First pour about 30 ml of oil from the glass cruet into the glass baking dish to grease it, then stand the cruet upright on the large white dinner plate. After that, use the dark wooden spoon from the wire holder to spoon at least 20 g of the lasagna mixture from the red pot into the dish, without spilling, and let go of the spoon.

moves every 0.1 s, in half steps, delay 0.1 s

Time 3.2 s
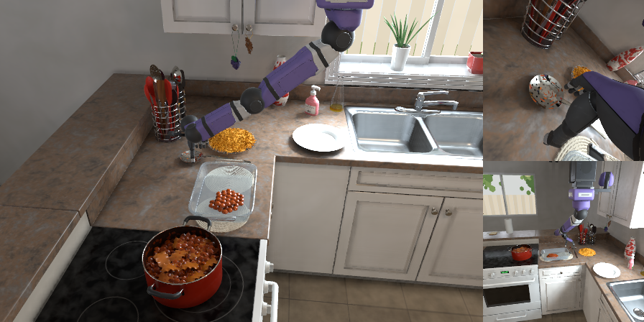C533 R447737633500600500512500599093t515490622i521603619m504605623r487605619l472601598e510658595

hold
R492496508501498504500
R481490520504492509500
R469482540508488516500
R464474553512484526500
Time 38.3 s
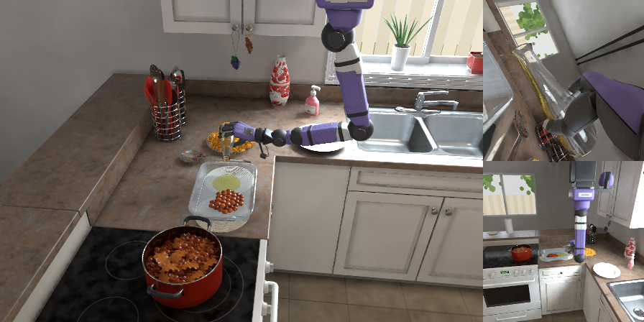C533 R481718630424550540438426475052t525507623i520574624m503574624r487575619l472570608e615689598

hold
hold
hold
hold
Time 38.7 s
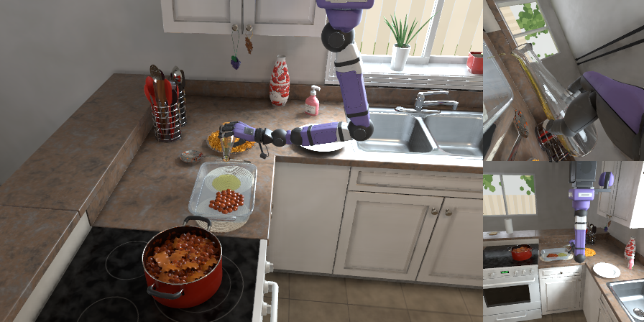C533 R481718630424550540438426475052t525507623i520574624m503574624r487575619l472570608e615689598

hold
hold
hold
hold
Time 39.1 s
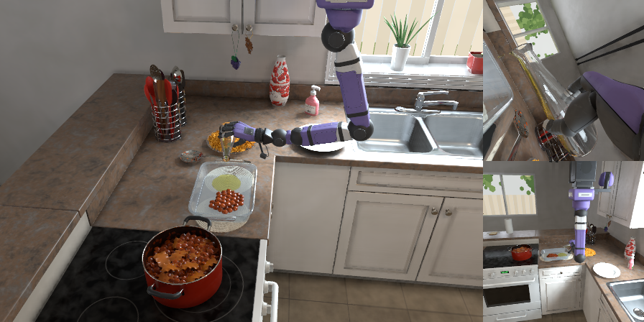C533 R481718630424550540438426475052t525507623i520574624m503574624r487575619l472570608e615689598

hold
hold
hold
hold
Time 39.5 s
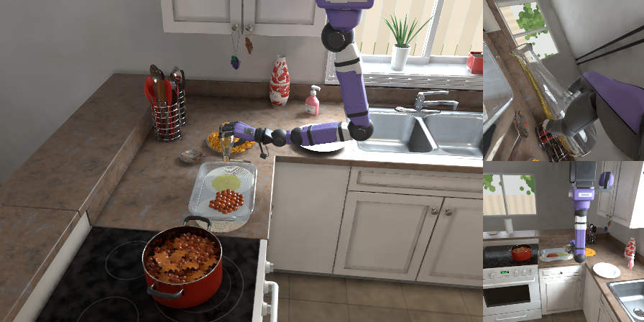C533 R481718630424550540438426475052t525507623i520574624m503574624r487575619l472570608e615689598

hold
hold
hold
hold
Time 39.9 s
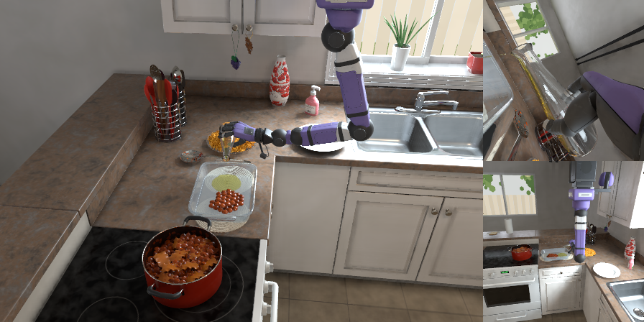C533 R481718630424550540438426475052t525507623i520574624m503574624r487575619l472570608e615689598

hold
hold
hold
hold
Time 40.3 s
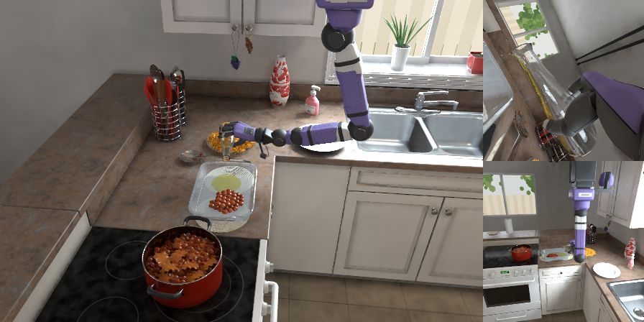C533 R481718630424550540438426475052t525507623i520574624m503574624r487575619l472570608e615689598

hold
hold
hold
hold
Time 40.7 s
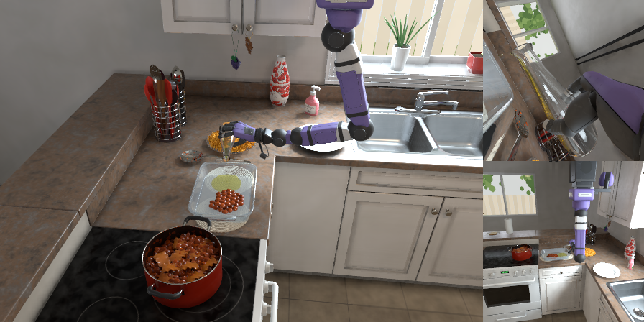C533 R481718630424550540438426475052t525507623i520574624m503574624r487575619l472570608e615689598

hold
hold
hold
hold
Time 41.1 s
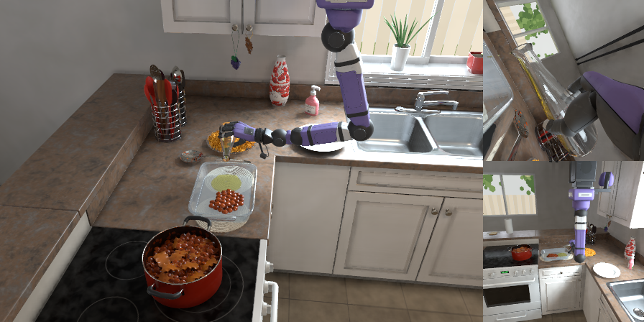C533 R481718630424550540438426475052t525507623i520574624m503574624r487575619l472570608e615689598

hold
hold
hold
hold
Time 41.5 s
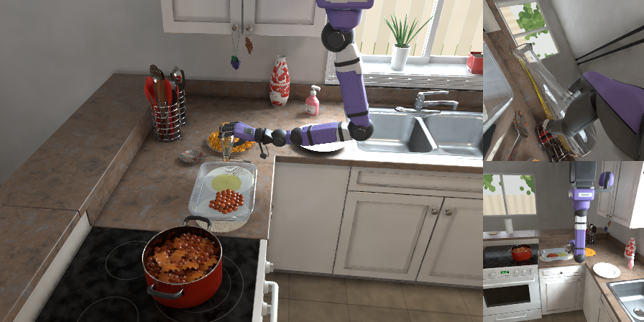C533 R481718630424550540438426475052t525507623i520574624m503574624r487575619l472570608e615689598

hold
hold
hold
hold
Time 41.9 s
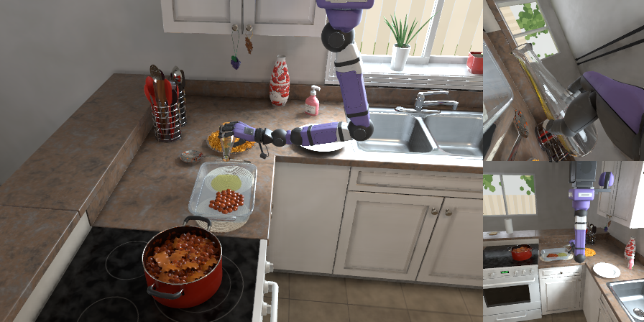C533 R481718630424550540438426475052t525507623i520574624m503574624r487575619l472570608e615689598

hold
hold
hold
hold
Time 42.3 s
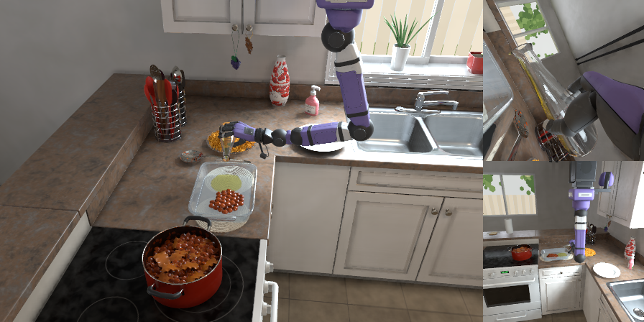C533 R481718630424550540438426475052t525507623i520574624m503574624r487575619l472570608e615689598

hold
hold
hold
hold
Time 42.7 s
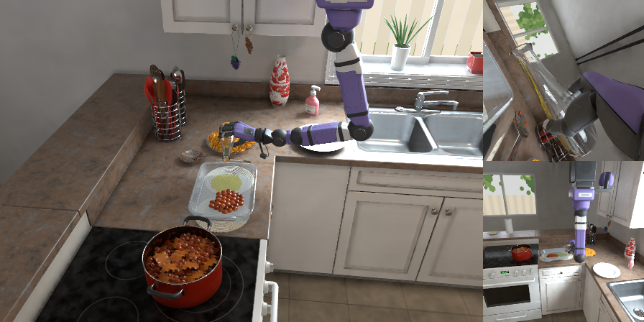C533 R481718630424550540438426475052t525507623i520574624m503574624r487575619l472570608e615689598

hold
hold
hold
hold
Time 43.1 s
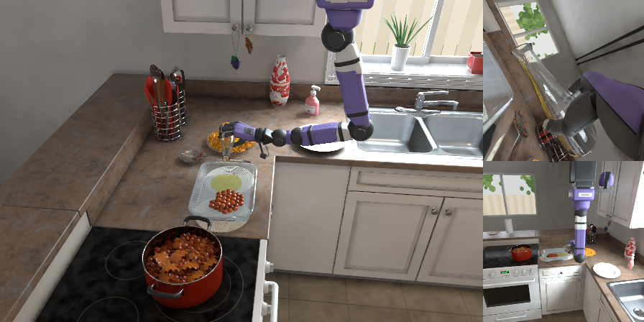C533 R481718630424550540438426475052t525507623i520574624m503574624r487575619l472570608e615689598

hold
hold
hold
hold
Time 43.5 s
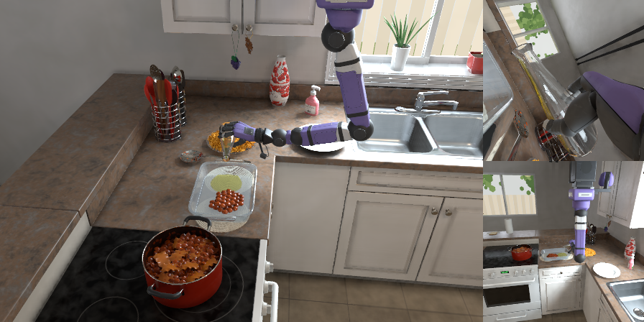C533 R481718630424550540438426475052t525507623i520574624m503574624r487575619l472570608e615689598

hold
hold
hold
hold
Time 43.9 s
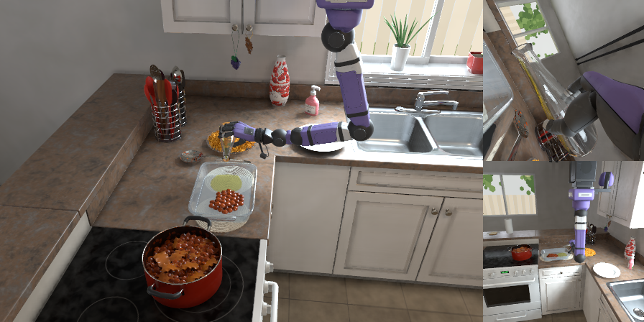C533 R481718630424550540438426475052t525507623i520574624m503574624r487575619l472570608e615689598

hold
hold
hold
hold
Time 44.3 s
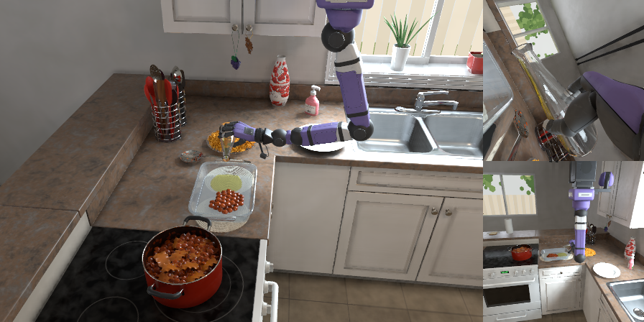C533 R481718630424550540438426475052t525507623i520574624m503574624r487575619l472570608e615689598

hold
hold
hold
hold
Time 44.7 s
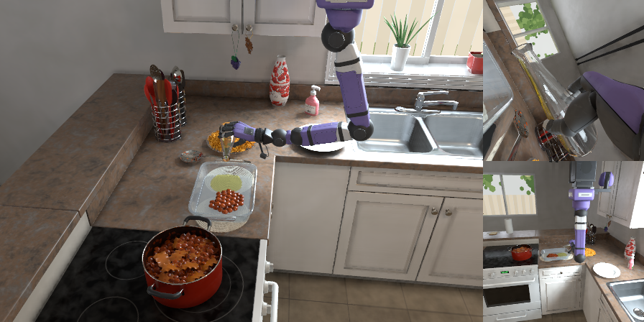C533 R481718630424550540438426475052t525507623i520574624m503574624r487575619l472570608e615689598

hold
hold
hold
hold
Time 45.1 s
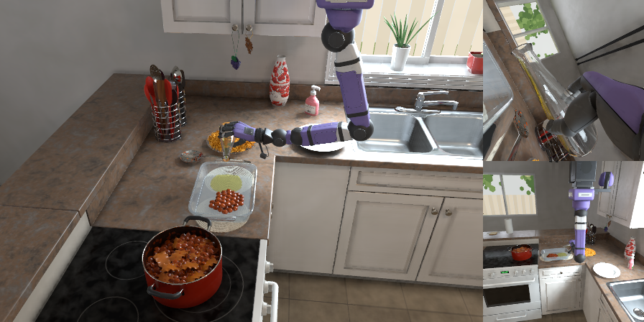C533 R481718630424550540438426475052t525507623i520574624m503574624r487575619l472570608e615689598

hold
hold
hold
hold
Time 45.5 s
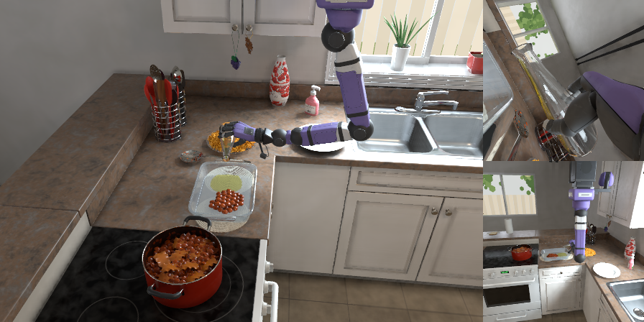C533 R481718630424550540438426475052t525507623i520574624m503574624r487575619l472570608e615689598

hold
hold
hold
hold
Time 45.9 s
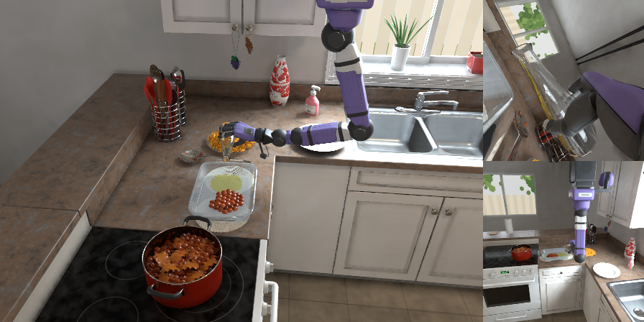C533 R481718630424550540438426475052t525507623i520574624m503574624r487575619l472570608e615689598

hold
hold
hold
hold
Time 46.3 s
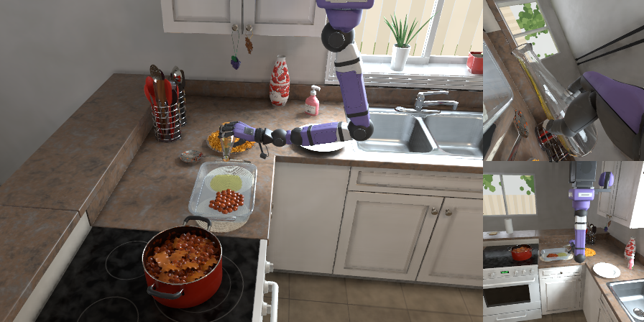C533 R481718630424550540438426475052t525507623i520574624m503574624r487575619l472570608e615689598

hold
hold
hold
hold
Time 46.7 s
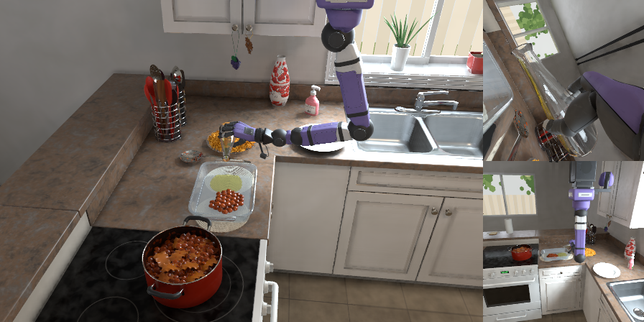C533 R481718630424550540438426475052t525507623i520574624m503574624r487575619l472570608e615689598

hold
hold
hold
hold
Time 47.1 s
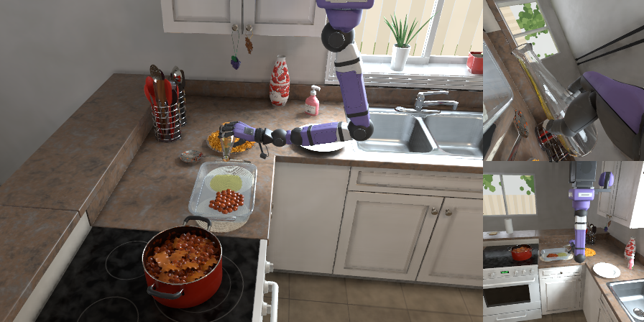C533 R481718630424550540438426475052t525507623i520574624m503574624r487575619l472570608e615689598

hold
hold
hold
hold
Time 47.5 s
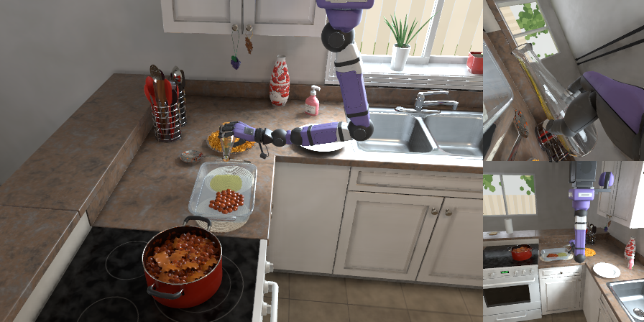C533 R481718630424550540438426475052t525507623i520574624m503574624r487575619l472570608e615689598

hold
hold
hold
hold
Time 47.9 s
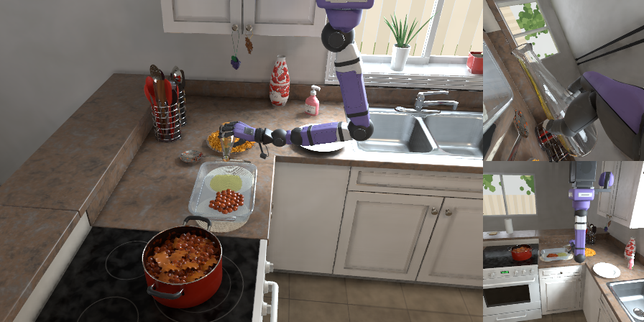C533 R481718630424550540438426475052t525507623i520574624m503574624r487575619l472570608e615689598

hold
R500500500492500500500
R500500502484500500500
R499500504477500500500
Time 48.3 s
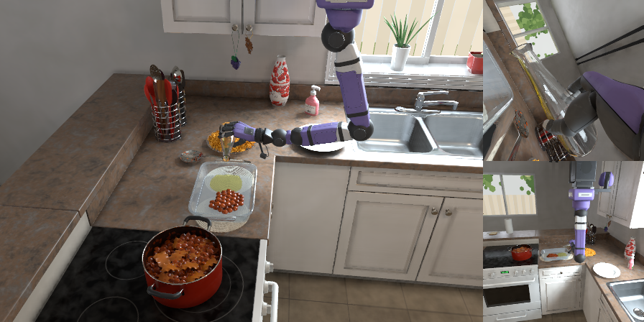C533 R481718630424551539438425476052t525507623i520574624m503574624r487575619l472570608e615689598

R500498506473500501500
R505490512470502503500
R514480520472506505500
R529462534472514512500
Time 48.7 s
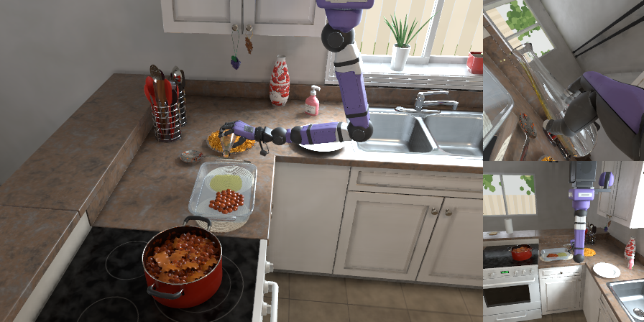C533 R481718631423557530439422490052t525507623i520574624m503574624r487575619l472570608e614689596

R542450548473520518500
R549452553470522519500
R545462550470520519500
R543472550469520517500
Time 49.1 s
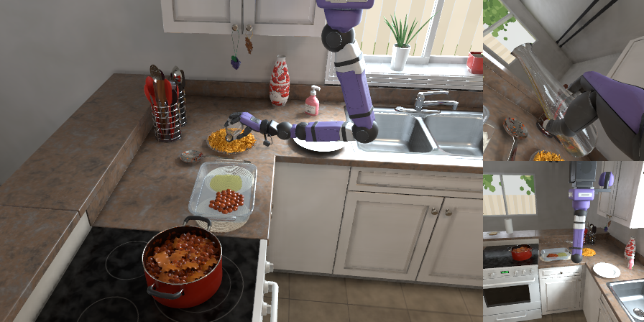C533 R488709639421554527447416514052t525507623i519574624m503574624r487575619l472570608e617687589

R542478548469520517500
R542484548468520519500
R542488548468520519500
R541492549467520518500
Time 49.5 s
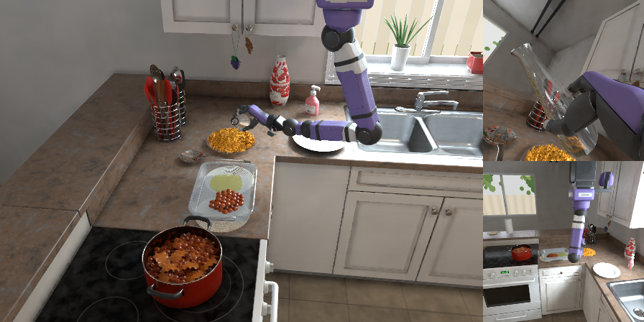C533 R496704649418550526461416539052t525507624i519574624m503574624r487575619l472570608e618685582

R541492549467520516500
R542496548469520517500
R544498548468520519500
R544500548468520519500
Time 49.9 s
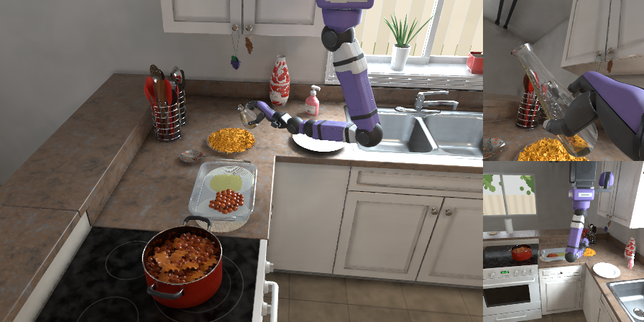C533 R505703659415546527478424562052t525507624i519574624m503574624r487575619l472570608e616684577

R545500550470522519500
R549502551471522517500
R553506552471524517500
R555506551473526518500
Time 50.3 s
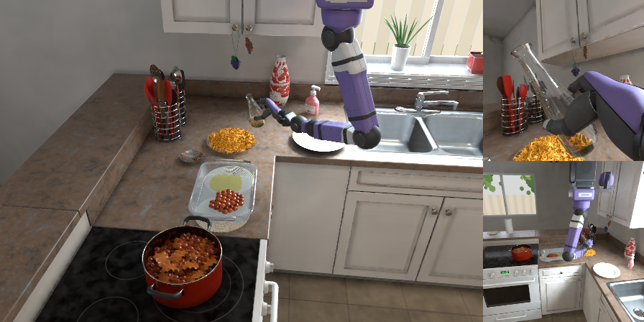C533 R514703669413541529497438578052t525507624i519574624m503574624r487575619l472570608e612683572

R559506552475526518500
R565508551477528519500
R574508551477530519500
R581512549479532517500
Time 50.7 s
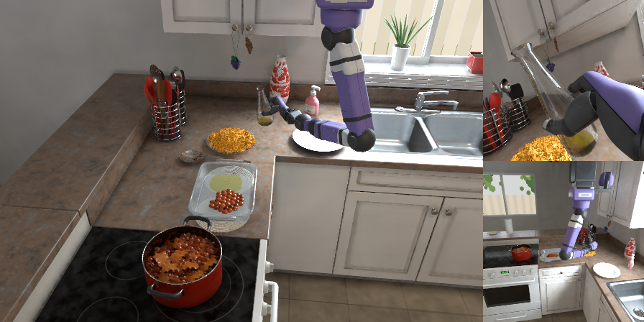C533 R526704680414535538520455587052t525507624i519574624m503574624r487575619l472570608e606683567

R585512546482534516500
R593516540484536515500
R603518534486538513500
R607522525489540510500
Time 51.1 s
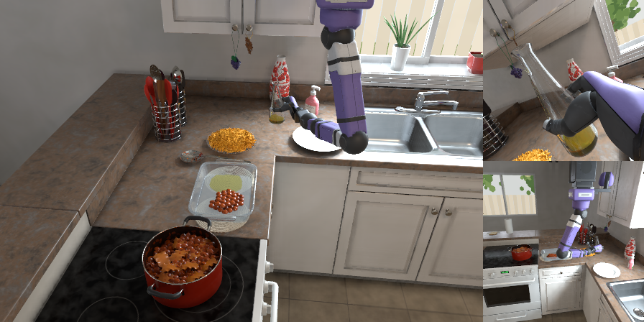C533 R543707690421531552544470585052t525507624i519574624m503574624r487575619l472570608e598682563

R611526517492540506500
R612530507495540503500
R611534501496540501500
R609540494496538501500
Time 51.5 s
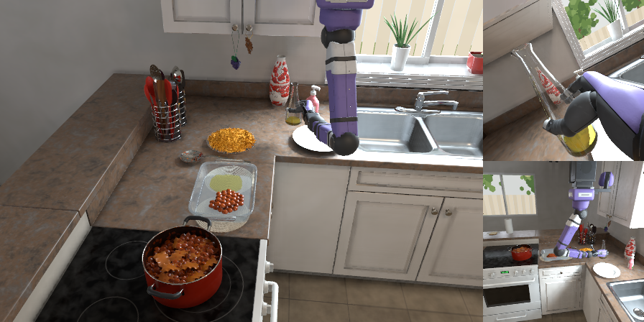C533 R566712694436531570567478571052t525507624i519574624m503574624r487575619l472570608e589681559

R604544489498536501500
R596548487497534503500
R586548486497532503500
R565542489499524504500
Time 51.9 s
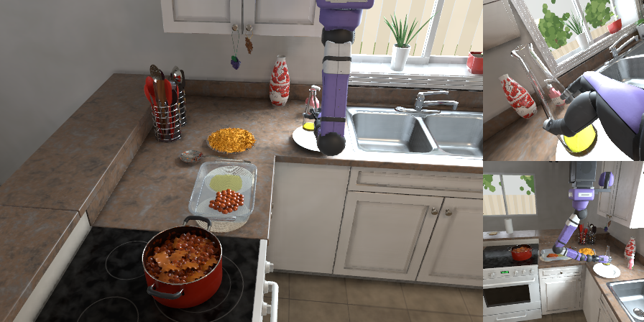C533 R587721693455532583583481552052t525507624i519574624m503574624r487575619l472570608e576681559

R545530493499516504500
R523516498499510504500
hold
hold
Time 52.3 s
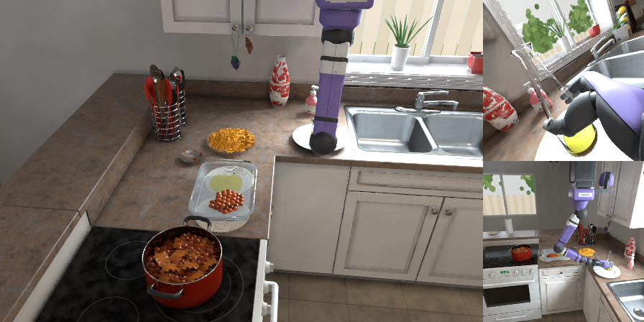C533 R598728692466531589590483541052t525507624i519574624m503574624r487575619l472570608e572683562

hold
hold
hold
hold
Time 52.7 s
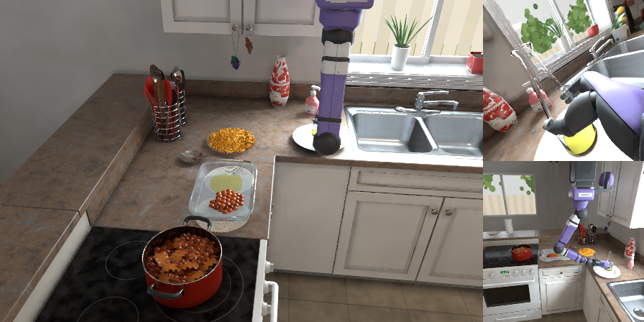C533 R598728692466532589590484541052t525507624i519574624m503574624r487575619l472570608e574683562

hold
hold
hold
hold
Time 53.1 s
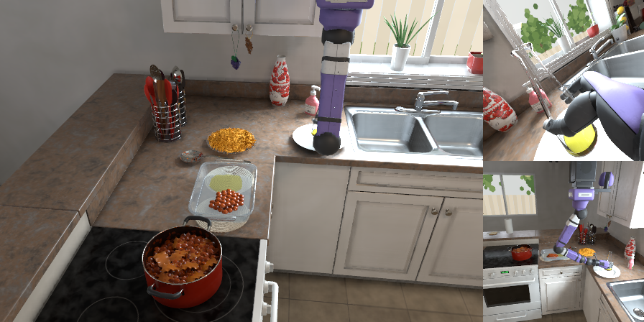C533 R598728692466532588590484541052t525507624i519574624m503574624r487575619l472570608e574683562

hold
hold
hold
hold
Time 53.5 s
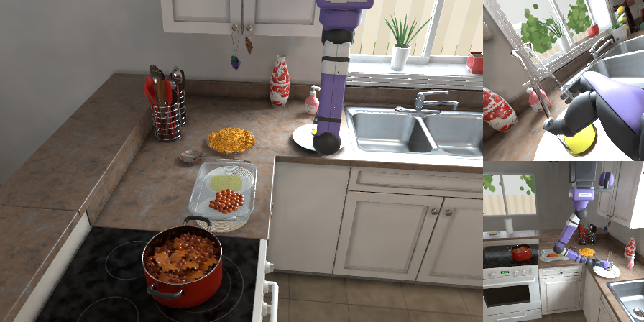C533 R598728692466532588590484541052t525507624i519574624m503574624r487575619l472570608e574683562

hold
hold
hold
hold
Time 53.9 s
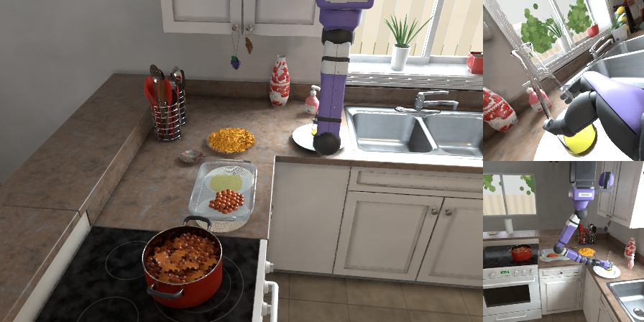C533 R598728692466532588590484541052t525507624i519574624m503574624r487575619l472570608e574683562

hold
hold
hold
hold
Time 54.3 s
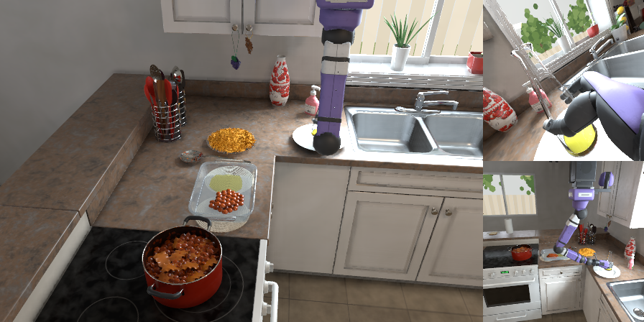C533 R598728692466532588590484541052t525507624i519574624m503574624r487575619l472570608e574683562

hold
hold
hold
hold
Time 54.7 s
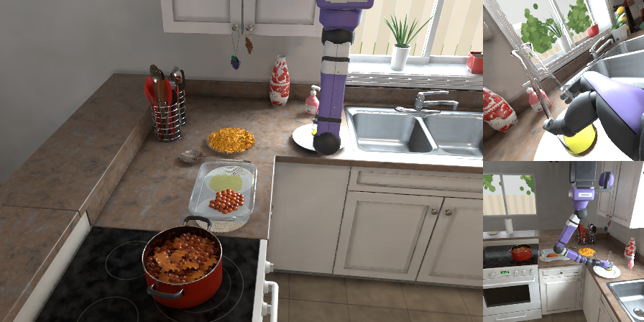C533 R598728692466532588590484541052t525507624i519574624m503574624r487575619l472570608e574683562

hold
hold
hold
hold
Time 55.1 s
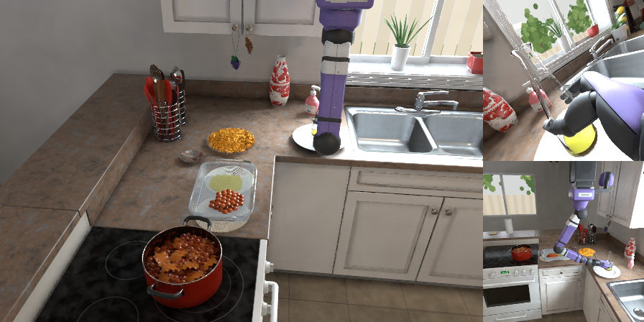C533 R598728692466532588590484541052t525507624i519574624m503574624r487575619l472570608e574683562

R500502500
R500506500
R500510500
R500510500
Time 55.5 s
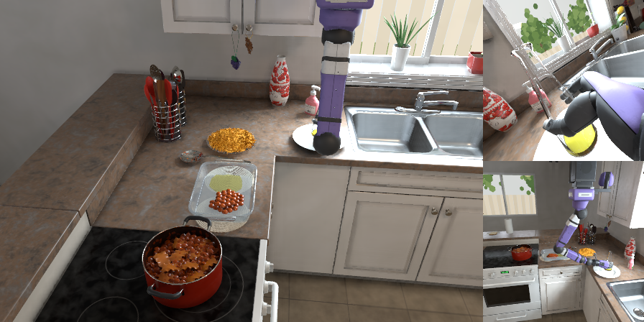C533 R598729692466532588590484541052t525507624i519574624m503574624r487575619l472570608e575683562

R500510500
R500510500
R500512500
R500512502
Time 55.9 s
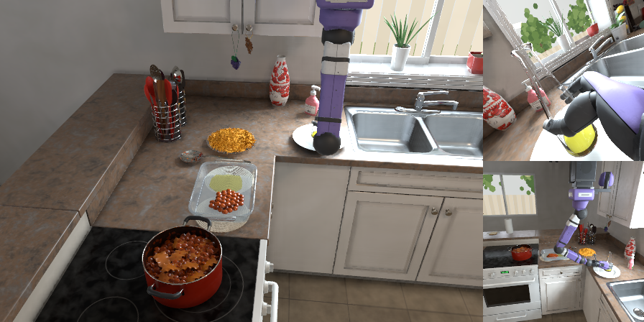C533 R598731692466532588590484541052t525507624i519574624m503574624r487575619l472570608e575683563

R500512502
R500510500
R500510498
R500512498
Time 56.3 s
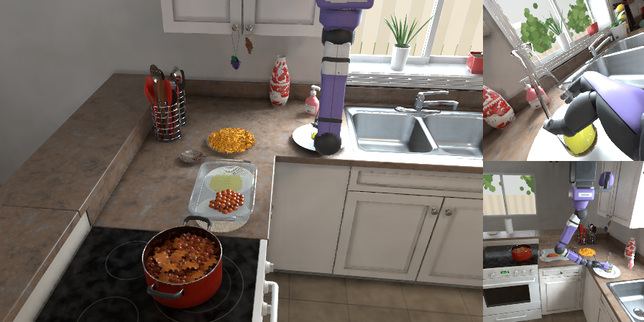C533 R598733692466531589590484541052t525507624i519574624m503574624r487575619l472570608e576684564

R500498500
hold
hold
hold
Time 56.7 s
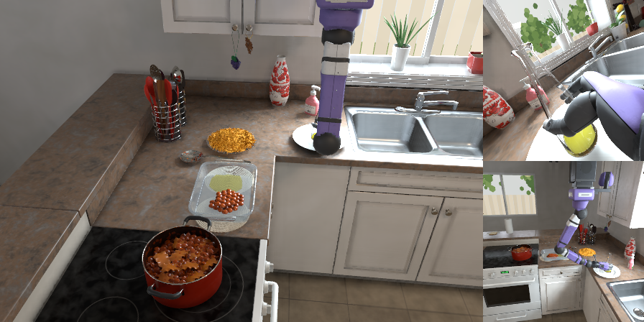C533 R598733692466532588590484541052t525507623i519574624m503574624r487575619l472570608e575684564

hold
hold
hold
hold
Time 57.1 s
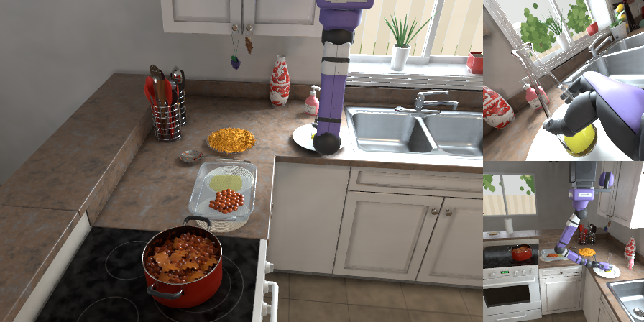C533 R598734692466532588590484541052t525507623i519574624m503574624r487575619l472570608e575684564

hold
hold
hold
hold
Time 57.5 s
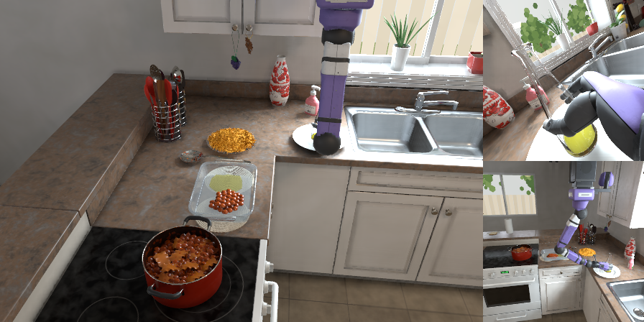C533 R598734692466532588590484541052t525507623i519574624m503574624r487575619l472570608e575684564

hold
hold
hold
hold
